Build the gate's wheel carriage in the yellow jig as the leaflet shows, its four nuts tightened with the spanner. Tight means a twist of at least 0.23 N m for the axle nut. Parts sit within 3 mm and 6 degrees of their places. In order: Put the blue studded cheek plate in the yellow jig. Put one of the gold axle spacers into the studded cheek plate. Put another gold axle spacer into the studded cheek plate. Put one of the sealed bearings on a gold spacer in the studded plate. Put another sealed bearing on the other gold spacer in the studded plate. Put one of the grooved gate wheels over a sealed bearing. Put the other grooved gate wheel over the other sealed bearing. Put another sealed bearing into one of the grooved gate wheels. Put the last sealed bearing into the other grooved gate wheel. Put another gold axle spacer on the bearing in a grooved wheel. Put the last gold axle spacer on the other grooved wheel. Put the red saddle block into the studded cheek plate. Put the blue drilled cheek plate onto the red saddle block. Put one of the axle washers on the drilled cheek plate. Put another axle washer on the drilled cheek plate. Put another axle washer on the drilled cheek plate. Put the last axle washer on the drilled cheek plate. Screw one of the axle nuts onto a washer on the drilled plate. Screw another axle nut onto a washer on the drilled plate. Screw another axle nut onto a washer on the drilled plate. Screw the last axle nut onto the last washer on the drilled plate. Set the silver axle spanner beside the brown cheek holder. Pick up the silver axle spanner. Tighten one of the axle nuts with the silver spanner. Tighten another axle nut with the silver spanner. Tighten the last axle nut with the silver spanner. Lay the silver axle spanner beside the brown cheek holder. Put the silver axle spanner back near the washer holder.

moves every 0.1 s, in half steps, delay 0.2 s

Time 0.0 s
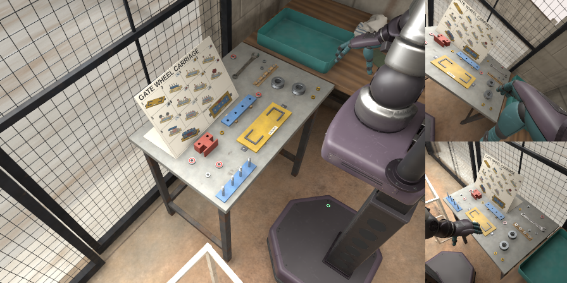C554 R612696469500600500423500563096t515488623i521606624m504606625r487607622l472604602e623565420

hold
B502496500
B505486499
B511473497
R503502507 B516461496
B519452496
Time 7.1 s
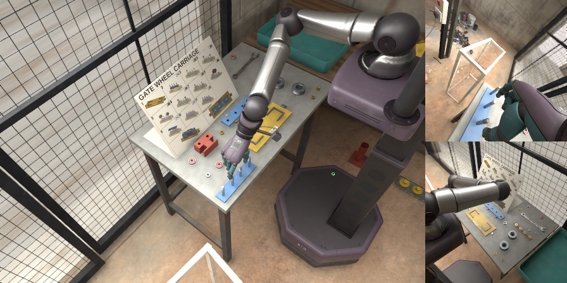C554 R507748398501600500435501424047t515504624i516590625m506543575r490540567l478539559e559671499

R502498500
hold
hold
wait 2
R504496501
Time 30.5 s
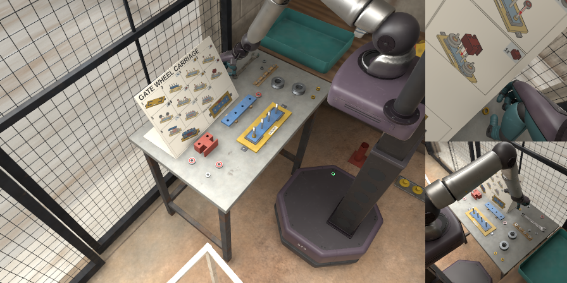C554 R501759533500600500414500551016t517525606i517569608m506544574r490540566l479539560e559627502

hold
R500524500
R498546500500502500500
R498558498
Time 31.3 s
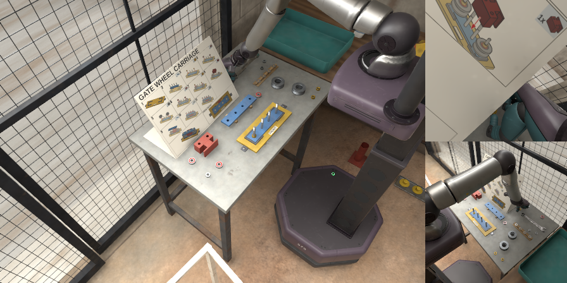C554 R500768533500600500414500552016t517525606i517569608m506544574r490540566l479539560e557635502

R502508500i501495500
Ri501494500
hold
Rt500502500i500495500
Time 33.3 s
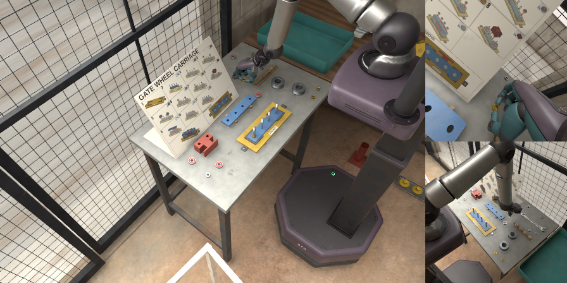C554 R524757517500600500416500554005t518533606i518560608m506544563r490541557l479541551e560620500

R577470404500510500500
R574472399500512498500
R571474396500512498500
R564476397500512500500
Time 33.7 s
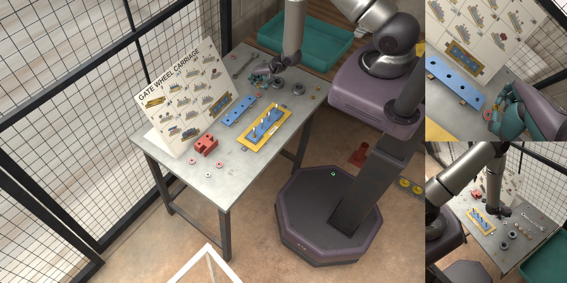C554 R536753504499600500418499557005t518533606i518560608m506545563r490542556l478541551e558614495

R560478401498510500500
R551482417498510500500t499503498r499501499l500501500
R539486438
R525490462500504500500
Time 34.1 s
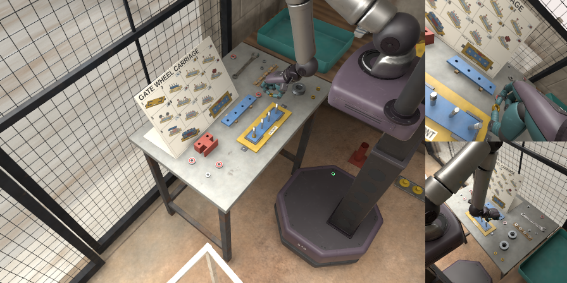C554 R548748484500600500423500564005t518533606i518560608m506545563r490542556l478541551e553613488

R514494480
hold
hold
hold
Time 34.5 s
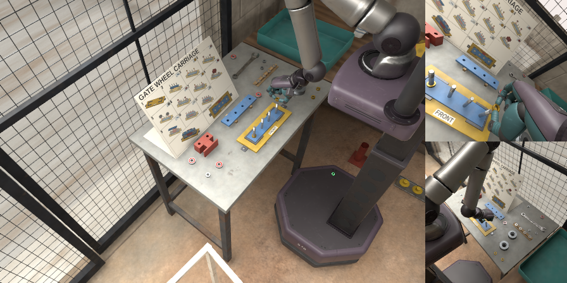C554 R552746477500600500425500566005t518533606i518560608m506545563r490543556l478542551e550615485

R502512500
R502524500500500498500
R502528500
R502524500
R502522500
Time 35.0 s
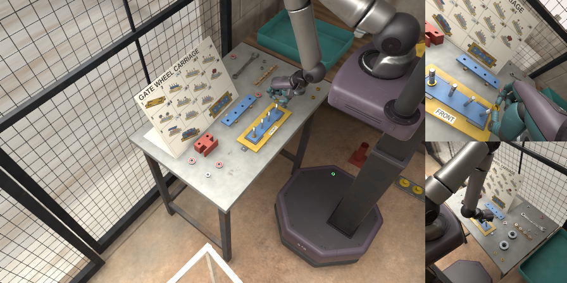C554 R552748477500600500424500566005t518533606i518560608m506545563r490543556l478542551e549617485

R502524500t498503499i501492496
R502536498
R502548500
R502558500
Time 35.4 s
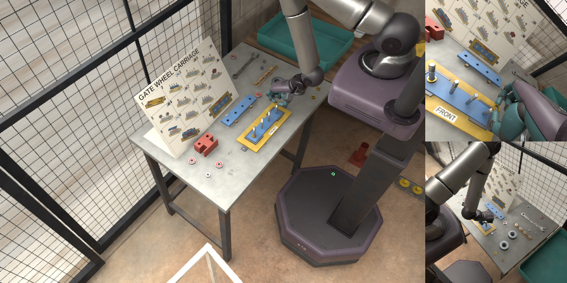C554 R552753477501600500424501566005t518533606i518560608m506545563r490543556l478542551e548622485

R502558500
R502548498
R502534498t499502499i501495497
R502520498
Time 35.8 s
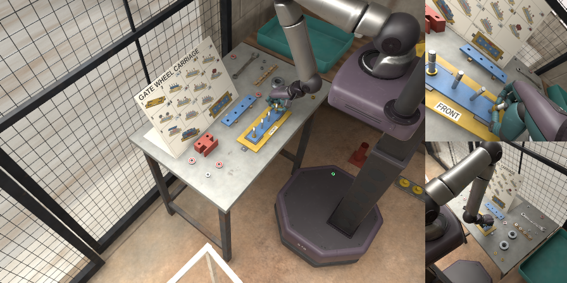C554 R552762477501600500424501566005t517532606i518560608m506545563r490543556l478542551e546632486

R502508500t500501499i501496498
Ri500498499
Rt500499500i500501500
R502498500t500496501i500503500
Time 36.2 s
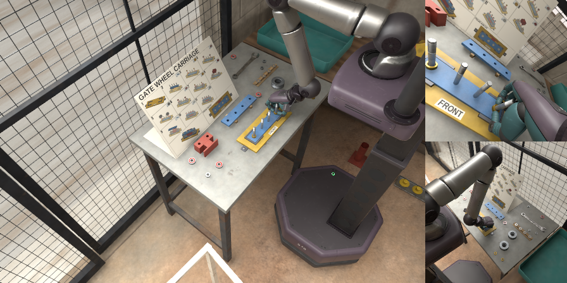C554 R552766477501600500424500566005t517532607i518560608m506545563r490543556l478542551e545637487

Rt499494500i499505500
Rt500494501i499507500m500499505r500498504l500498504
Rt500497499i499504500r500499504l500499503
Rt501501499m500499510r500498507l501498506
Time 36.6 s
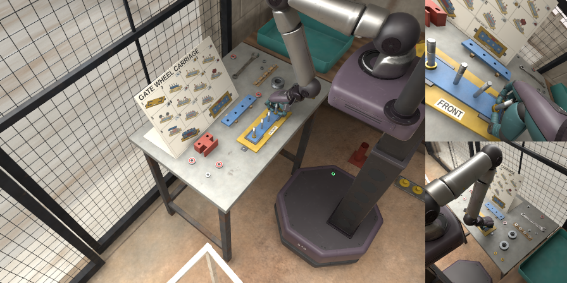C554 R552766477501600500424500566010t517529607i518563608m506545563r490543556l478542551e545636487

Rm500500508l501500503
R502484500m500502508r500500504l500500503
R502456500m500500504r500500502l500500502
R502422500t499492501i499507500m500500501r500500502
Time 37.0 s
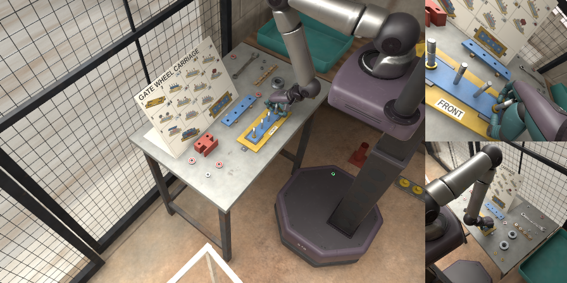C554 R552766477501600500424501566013t517527606i517567608m506543572r490540563l478540556e545636487

R504392501m500499499
R503404519i499506500r500500502l501500501
R503446553t500498500m500500499r500500501
R487490585
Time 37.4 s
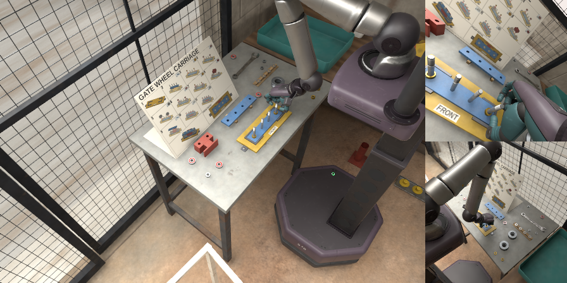C554 R552755477501600500425500566022t517521607i517572608m506544575r490540565l478540558e547624486

R464514605l500499501
R443520608
R431520608
R437528593
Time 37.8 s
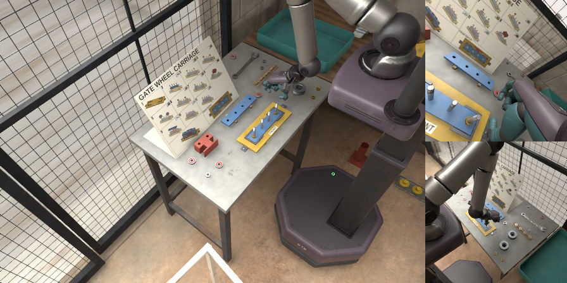C554 R551749487501600500425501566025t517519607i516574608m506544575r490540566l479540559e554614490

R452544569
R473546542
R489532518
hold
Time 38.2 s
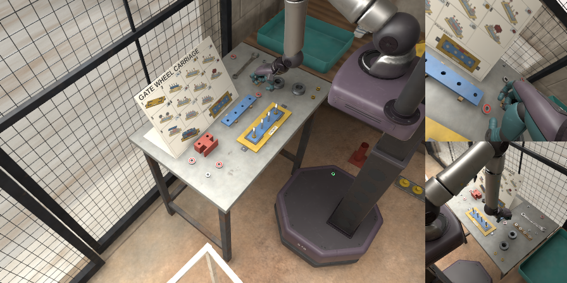C554 R539755505501600500424501566025t517519607i516574608m506544575r490540566l478539560e556616494

R502502500
hold
hold
R502524500500500502500
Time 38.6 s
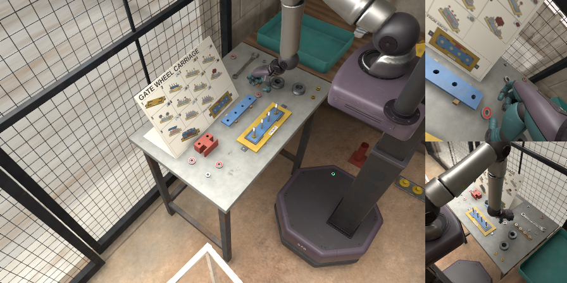C554 R537759508501600500424501566025t517519607i516574608m506544575r490540566l478539560e556620495

R502546500
R504556501
R504550501502500502500
R502536500
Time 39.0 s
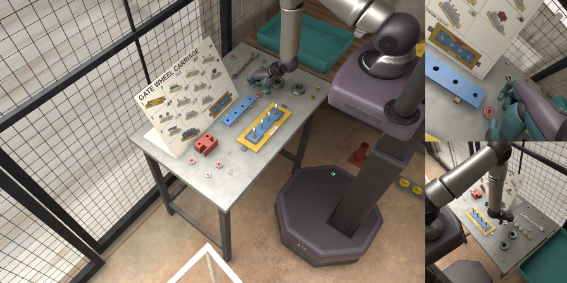C554 R537764508500600500424500566025t517519607i516574608m506544575r490540566l478539560e555623497

R502526498t500504500i501495500
R502514498
R502508498i500495500
Rt500503500i500495500
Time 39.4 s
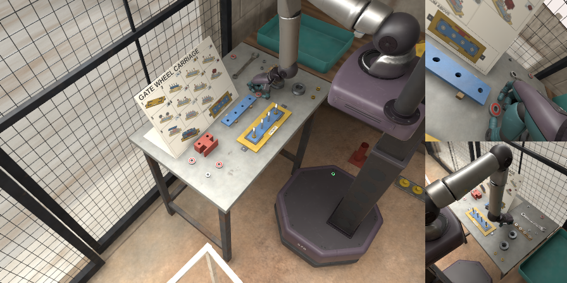C554 R537770508499600500424499566022t517521607i517572608m506544575r490540566l478539560e554631498

Ri500495500
Rt501503500i501495500
Rt500499500i500499500
Rt501505498i501495498m500500498r500500499l501501499
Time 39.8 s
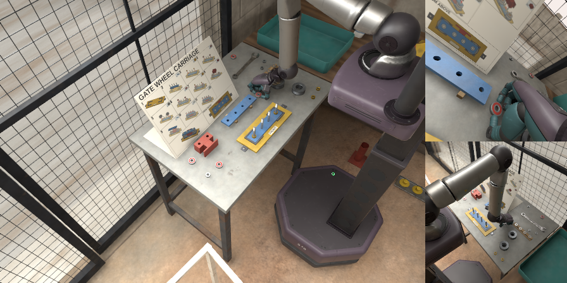C554 R537771508499600500424499566016t517524607i517566608m506544574r490540566l478539560e554632498

Rt501511496i502490495m500500497r500500497l501500497
R502498500t501515494i502487493m500500497l501500497
R502490500t501514495m500500497r500500497l501500497
R502474500t501515494i503485493m500500497r500500497l501501497
R502452498m500500497
R501428492t501515494i503484493m500500497r500500497l500500498
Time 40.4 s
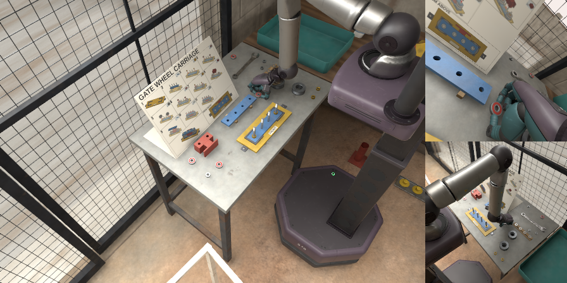C554 R537771508499600500424499566014t517526606i517566607m507544571r490540563l479539557e554632498

R497410479500498500500m500500497r500501497l500500498
R493408456500494500500
R490420427500490500500m500500497r500501497l500501498
R484442402498488500500
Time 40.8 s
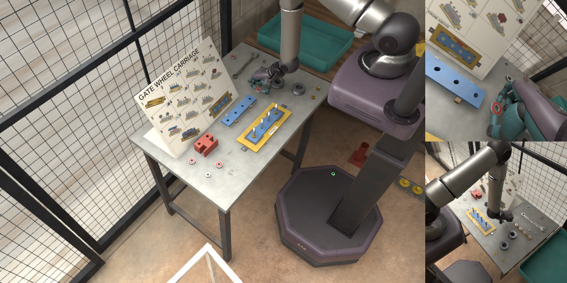C554 R537760507499600501424499565014t517526607i518566608m507544567r490540560l479540554e555621496

R481466383498486500500
R479482373500484500500i503484491m500501498r500501499l500501499
R480490371500482500500
R480492369500484500500
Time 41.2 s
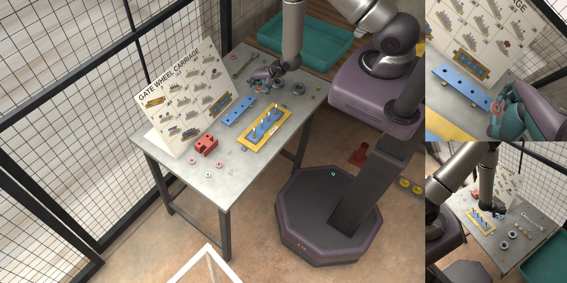C554 R534749492499600500420499560014t517526607i518566608m507544564r490541557l478541552e553610485

R480494369500484500500r499501499
R482494371500484500500
R482494377500484500500
R485494398500486500500
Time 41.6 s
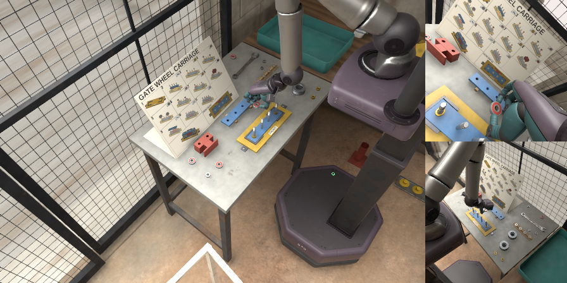C554 R530747469499600500415499552014t517526607i518566608m507545563r490542556l478541551e545610471

R489496423498490500500
R494496452498494500500
hold
R501498492
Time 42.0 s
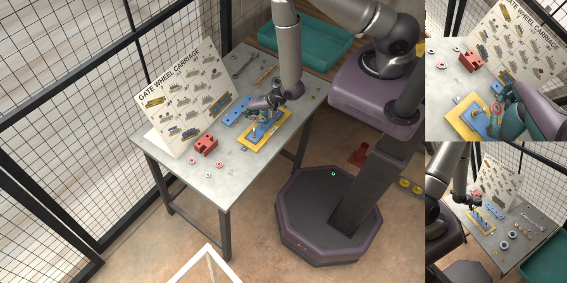C554 R527747451499600500411499545014t517526607i518566608m507545563r489543556l478541551e541610457

hold
hold
hold
R502510498
R504520499
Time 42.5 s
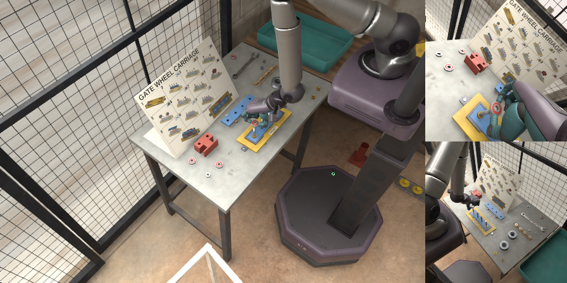C554 R527747448500600500410500544014t517526607i518566608m507545563r489543556l478541551e541610456

R502522500
R502518500
R502514500
R502512500
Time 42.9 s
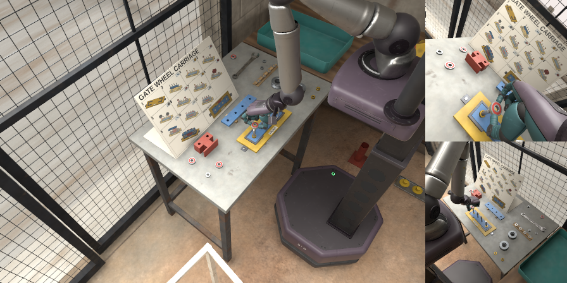C554 R527750448500600500410500544014t517526607i518566608m507545563r489543556l478541551e539613456

hold
Rt501511495i502488494
Rt500503500i501496499
R504500501t500498501i500501500
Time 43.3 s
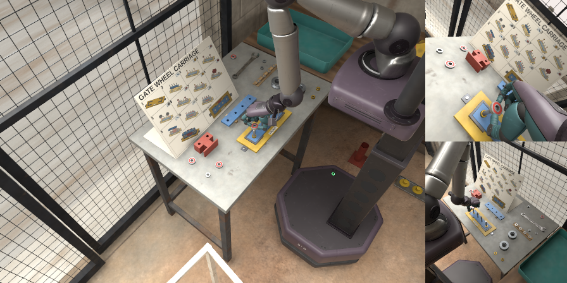C554 R527751448500600500410500544013t517527606i518565608m507545563r489543556l478541551e539615456

R502492500t500496501i500503500
R502484500t499493502i499505500
R504478501t499493500i499507499m500499505r500500503l500500503
R506476499t500503500i500495500m500499512r501498510l501498509
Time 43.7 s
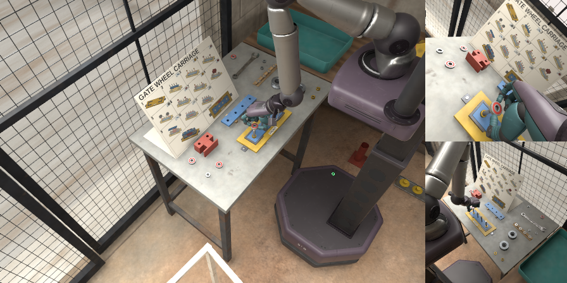C554 R527751448500600500410500544018t517524607i517568608m507545563r489543556l478541551e539615456

Rt501510499i500495500
Rt501508500i500497500
R502498500t501505498i501497498m499500500r500500501l500500501
Rt500500499i501495500m499500500r500500501
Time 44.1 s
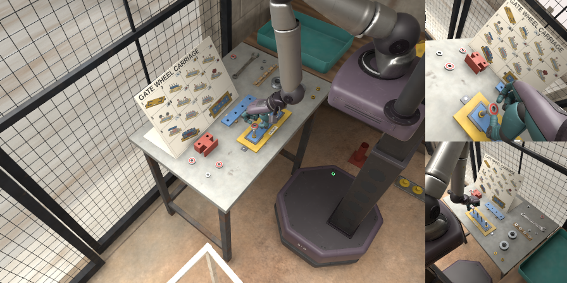C554 R527748448500600500410500544014t517527607i517567608m507544574r490541565l479539559e540611455

hold
Rt500501501i500497501m500500501
Rt500503501
Rt500503499i500496498m501500500r500500499
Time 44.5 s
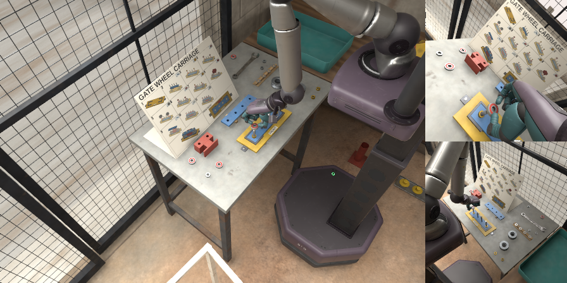C554 R527748448500600500410500544010t517528606i518563608m506544574r490540566l479539559e540611455

Rt501509496i502491495m500500497r500500497l500500498
Rt500502499i500498499m500501500r499500500l500499500
R502502500t500499501i499503502m500500501
R502506500r500500502
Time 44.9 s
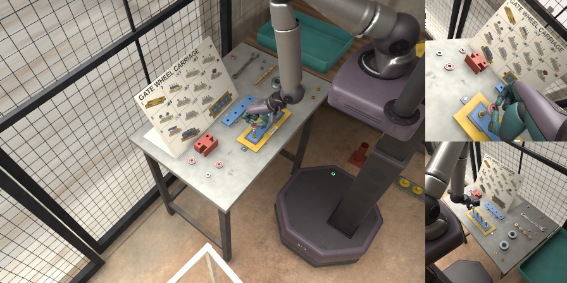C554 R527748448500600500410500544000t518535604i519557605m506543572r490540565l478539558e540611455

R504510501
R504512501
R504512501i500501500
R502514500
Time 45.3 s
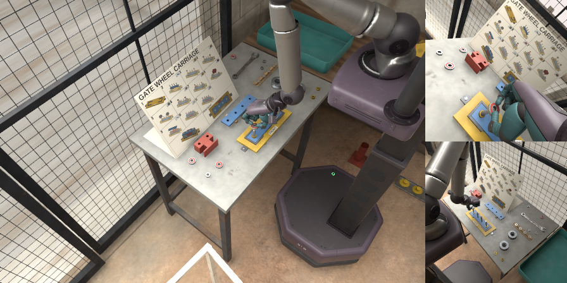C554 R527749448500600500410500544005t517532606i518561608m506543574r490540566l478539559e540612456

R502518500t500500501
R502520500
R504522501i499502502
R504524501t500499503i499502503
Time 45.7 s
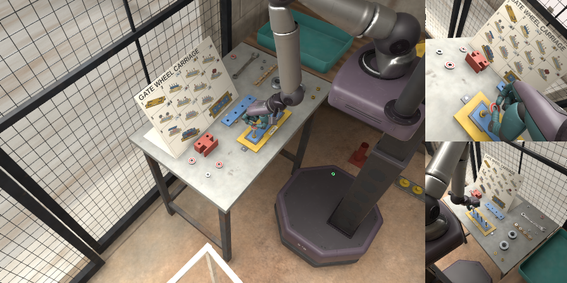C554 R527750448499600500410500544005t517533605i518561606m506543574r490540566l478539559e539614456

R506526501t500498504i499503504
R506528501
R506528501t501497504i499503504
R506526501t501496504i499504504
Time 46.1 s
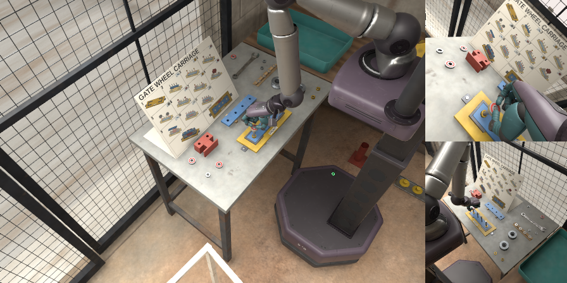C554 R527752448499600500410499544003t517534605i518561606m506543574r490540566l478539559e538616456

R506526501
R506528501t501495504i499504504
R504528501
R504528501t500494504i498505504
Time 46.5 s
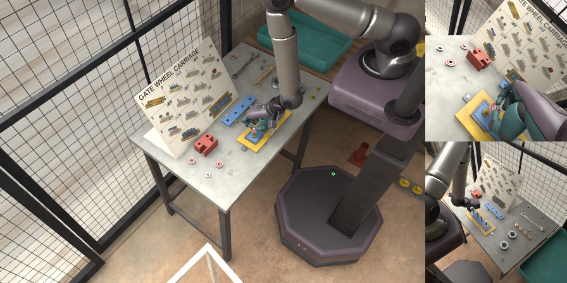C554 R527754448499600500410499544003t518534605i518561607m506543574r490540566l478539559e538618456

R504528501t500494504
R506528501i498506505
R506528501t500494505
R506526501t500493505i498507505
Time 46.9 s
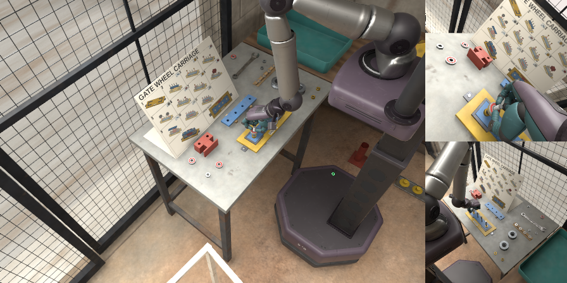C554 R527757448499600500410499544003t518534606i518560607m506543574r490540566l478539559e537621456

R506526501502500498500
R506528501
R506528499t500493504
R506528501i499507504
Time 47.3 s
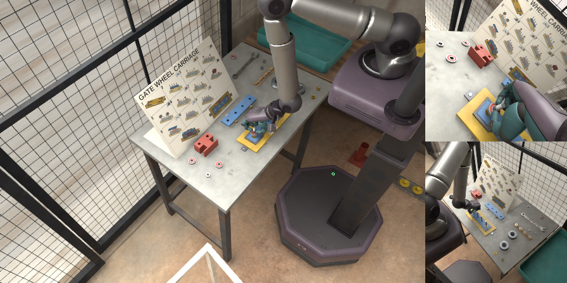C554 R527759448499600500410499544005t518533607i518561608m506543574r490540566l478539559e536623456

R506528501
R506528501
R506528501
R506528501t499493503i498506504
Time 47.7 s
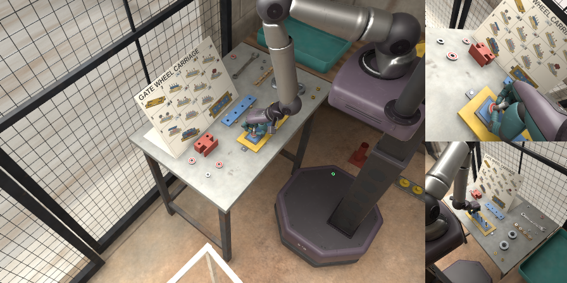C554 R527762448499600501410499544005t518532607i518562608m506543574r490540566l478539559e535626455

R506530501
R506534501t500498501i500501501
R502500500500500500500t500503500i500497500m500500498r500500498l501501499
R504498501500500498500t501507499i501493499m500500497r500500497l501501497
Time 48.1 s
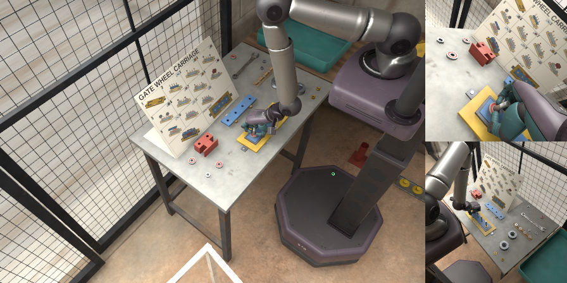C554 R526762448498600501410498544006t518531605i518561607m506543574r490540566l478539559e535628455

Rt500508498i501492498m500500497
Rt500507498i501493498m500500497r500500497l501500497
Rt501507498m500500497r500500497
Ri501494498m500500497r500500497l500500498
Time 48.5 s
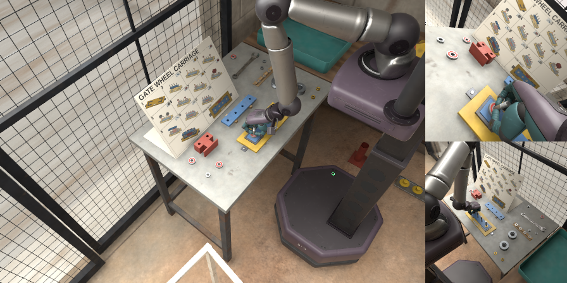C554 R526762448499600501410499544000t518535605i519557605m506543571r490540564l479539557e535627455

R504494501t501505498i501495498
R504468501t500501499i500498499m500500501r500500501l500500501
R501438496t500498499i500501499m500500502
R481412482498498500500t500496499i500503499
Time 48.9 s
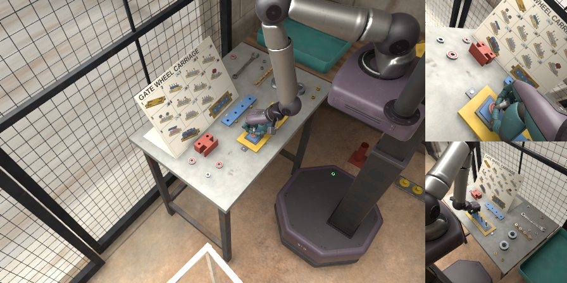C554 R527762448499600501410499544000t518536606i519557607m507544568r490540561l479539555e535627455

R460412463498496498500t499495500i499505500
R431444441500494498500t498485502i498515501m500500502r500500502l500500502
R412482422500494498500t498488502i498514501
R399508414498494500500t499491502m500500503r500500502
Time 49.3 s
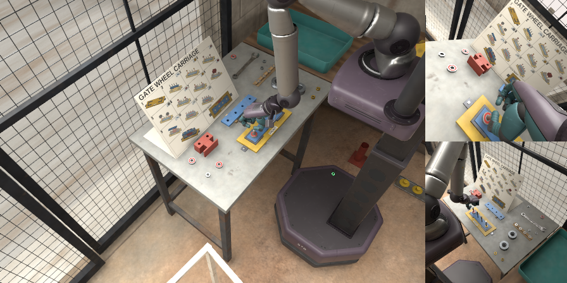C554 R522749444500600500409500542006t518531605i518561606m507544570r490540562l479539556e539613453

R396518411498494500500t500497500r500500502l500500502
R397522413498492500500m500500502
R401526416500492500500
R422542432
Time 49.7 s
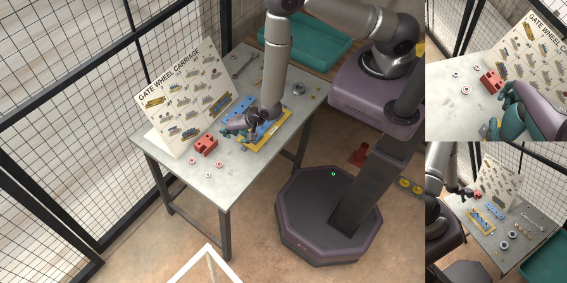C554 R507749431501600500408501540024t516520607i516574607m507543573r491540565l479539558e539611441

R445554452500496502500
R474544475
R490524490
hold
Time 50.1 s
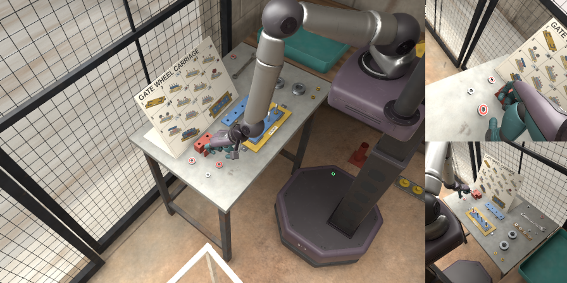C554 R492757418501600500407501536024t517519607i516574607m507543574r491540566l479539559e537619430

hold
hold
R502522502
R502544502
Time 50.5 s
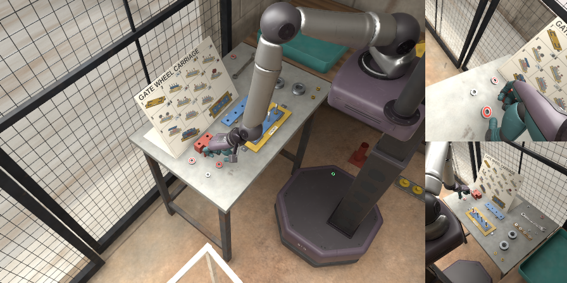C554 R491759418501600500407501536024t517519607i516574607m507543574r491540566l479539559e536623429

R502556502
R502548500
R502536500
R502524500t500504500i500496501
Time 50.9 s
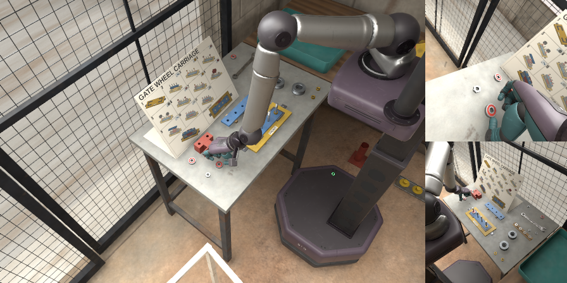C554 R491766418501600500407501536024t517519607i516574607m507543574r491540566l479539559e534629429

R502514500
Ri500495501
R504502501t501503500i501495500
Ri501495500
